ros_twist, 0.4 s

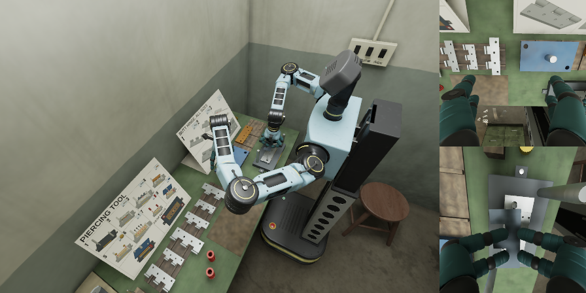R 286 -58 76, 0 0 -100, -99 -10 0, 10, tips 19 -13 109, 19 14 109, -19 14 108, -19 -13 109. L 424 236 221, 0 0 -100, 0 -100 0, 112, tips 19 66 131, 19 -66 131, -19 -66 131, -19 66 131. Base. Camera 84 742 1002, 37 -54 -75, -87 -49 -8

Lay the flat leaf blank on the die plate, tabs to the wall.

right_twist: {linear: {x: -0.015, y: 0.018, z: -0.064}, angular: {x: 0.00, y: -0.01, z: -0.11}}
right_gripper: {position: 0.000}
right_thumb: {thumb_x: 0.000, thumb_y: 0.000, thumb_z: 0.000}
right_index: {index_x: 0.000, index_y: 0.000, index_z: 0.000}
right_middle: {middle_x: 0.000, middle_y: 0.000, middle_z: 0.000}
right_ring: {ring_x: 0.000, ring_y: 0.000, ring_z: 0.000}
left_twist: {linear: {x: 0.000, y: 0.001, z: 0.000}, angular: {x: 0.00, y: 0.00, z: 0.00}}
left_gripper: {position: 0.112}
left_thumb: {thumb_x: 0.000, thumb_y: 0.000, thumb_z: 0.000}
left_index: {index_x: 0.000, index_y: 0.000, index_z: 0.000}
left_middle: {middle_x: 0.000, middle_y: 0.000, middle_z: 0.000}
left_ring: {ring_x: 0.000, ring_y: 0.000, ring_z: 0.000}
cmd_vel: {linear: {x: 0.000, y: 0.000}, angular: {z: 0.000}}
